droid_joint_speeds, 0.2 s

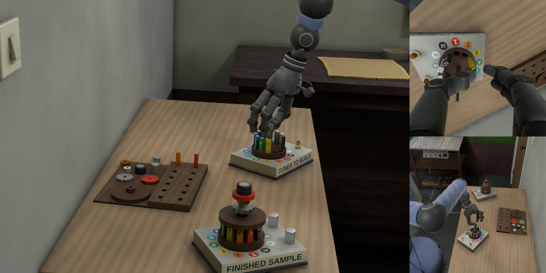R joints 120 38 -116 131 -70 -5 131, 657 -154 127, 30 1 -95, 63 75 20, 21, tips 0 -14 176, 15 20 178, -15 38 178. Torso joints 565. Base. Camera 789 1602 718, 2 -94 -33, -100 -3 4

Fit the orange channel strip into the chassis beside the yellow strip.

[0.11, 0.02, 0.13, -0.19, 0.11, 0.27, -0.82, 0.86, 0.000, 0.000, 0.000, 0.000, 0.000, 0.000, 0.000, 0.000, 0.000, 0.001, 0.000, 0.000, 0.00]
